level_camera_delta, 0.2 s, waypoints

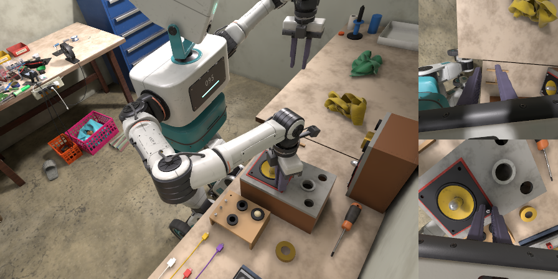R 135 713 468, 0 100 0, 21 0 -98, 15. L 267 557 888, 0 100 0, 89 0 -45, 31. Base. Camera 853, -9 72 69, 99 12 0

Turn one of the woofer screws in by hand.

R500501501500496500485 L499500500499502500500 B500500500
